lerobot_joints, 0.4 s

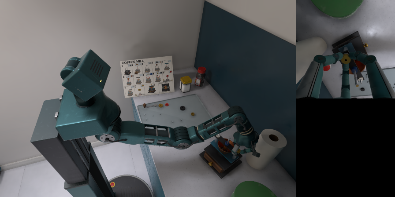R joints 9 66 65 -18 -93 -158, 678 -128 185, 1 0 -100, -79 61 -1, 19, tips 0 -17 151, 16 9 152, -16 9 152. Torso joints 646. Base. Camera 179 -502 991, 12 72 -68, 98 -20 -4
{"j1.pos": 8.8, "j2.pos": 65.5, "j3.pos": 64.9, "j4.pos": -18.2, "j5.pos": -93.4, "j6.pos": -158.4, "grip.pos": 13, "thumb_x.pos": 0.0, "thumb_y.pos": -16.7, "thumb_z.pos": 151.4, "index_x.pos": 15.6, "index_y.pos": 9.0, "index_z.pos": 152.1, "middle_x.pos": -16.0, "middle_y.pos": 9.2, "middle_z.pos": 152.0, "t1.pos": 646.1, "forward.pos": 0.0, "left.pos": 0.0, "turn_left.pos": 0.0}

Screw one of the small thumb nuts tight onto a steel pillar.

{"j1.pos": 7.2, "j2.pos": 67.8, "j3.pos": 59.1, "j4.pos": -27.5, "j5.pos": -95.4, "j6.pos": -145.2, "grip.pos": 3, "thumb_x.pos": 0.0, "thumb_y.pos": -3.1, "thumb_z.pos": 144.0, "index_x.pos": -6.3, "index_y.pos": -0.9, "index_z.pos": 139.3, "middle_x.pos": 6.1, "middle_y.pos": 0.2, "middle_z.pos": 140.1, "t1.pos": 646.0, "forward.pos": 0.2, "left.pos": 0.0, "turn_left.pos": 0.0}
